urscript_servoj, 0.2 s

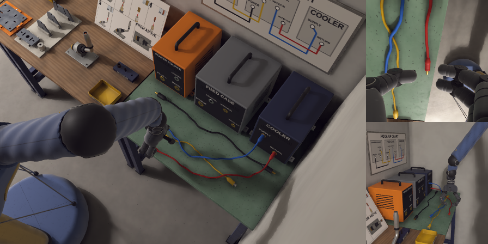R joints 0 131 -47 125 -28 17 -48, 370 -687 894, 3 10 -99, -95 30 0, 36, tips 0 -30 159, 15 29 160, -15 28 160. Torso joints 640. Base. Camera -155 -974 2281, 43 13 -90, 28 -96 -1
servoj([0.0053, 2.2937, -0.8265, 2.1868, -0.4806, 0.2990, -0.8347])
rq_move(195)
set_thumb([0.000, -0.030, 0.159])
set_index([0.015, 0.029, 0.160])
set_middle([-0.015, 0.028, 0.160])
set_torso([0.640])
set_base([0.000, 0.000, 0.0000])

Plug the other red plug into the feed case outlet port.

servoj([-0.0278, 2.2471, -0.8202, 2.1750, -0.4790, 0.2603, -0.8723])
rq_move(211)
set_thumb([0.000, -0.025, 0.159])
set_index([0.015, 0.024, 0.160])
set_middle([-0.015, 0.024, 0.160])
